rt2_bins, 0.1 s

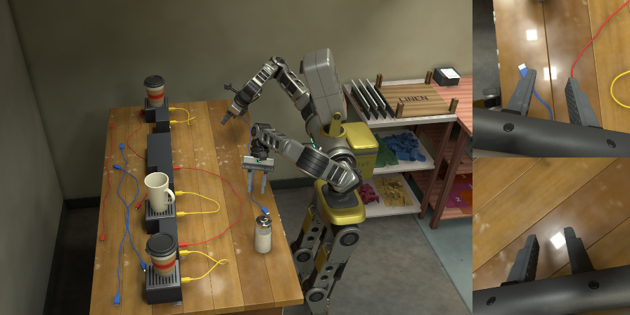R 424 -294 1179, 50 -24 -83, -44 -90 -1, 33. L 374 195 1194, 16 50 -85, 95 -30 1, 38. Base. Camera 643 1544 2411, -11 -78 -61, -99 14 0

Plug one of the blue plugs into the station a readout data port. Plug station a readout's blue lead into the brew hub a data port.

0 113 110 126 128 130 120 175 121 123 121 128 128 140 167 128 128 128
